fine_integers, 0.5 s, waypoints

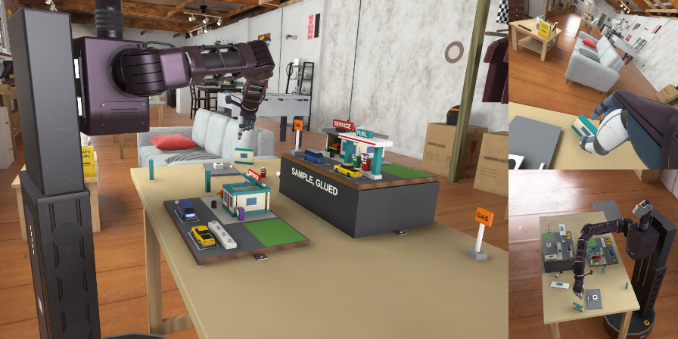R 556 137 970, -13 13 -98, 62 78 2, 19, tips 13 17 104, 12 62 106, 5 36 62, -8 33 55, -18 33 50. Base. Camera -261 -965 1187, 61 75 -25, 78 -62 3
55624,13679,97011,-9819,-28047,-1135,1944,1253,1705,10416,1230,6198,10551,486,3622,6225,-812,3349,5546,-1806,3257,5030,0,0,0

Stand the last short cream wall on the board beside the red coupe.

59401,15527,96411,-12752,-26137,-1614,1994,1205,1705,10413,1213,6173,10546,475,3635,6250,-813,3351,5549,-1758,3241,4979,-20,-30,0
